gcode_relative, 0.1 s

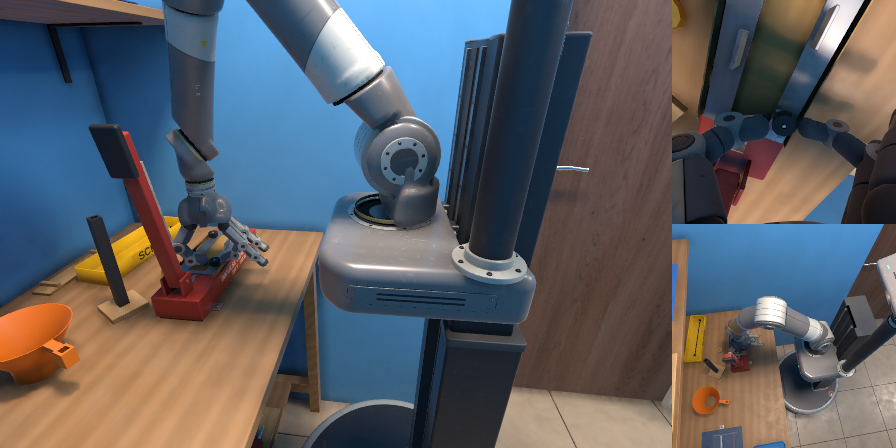R 462 -111 78, 0 0 -100, -94 -35 0, 28, tips 0 -27 158, 30 119 162, 0 24 160, -30 112 168. Base. Camera 85 561 511, 11 -90 -43, -99 -12 -1

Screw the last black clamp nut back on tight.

G91 G1 X0.5 Y-0.3 Z0.3 A-0.1 B0.0 C9.3 S17.2
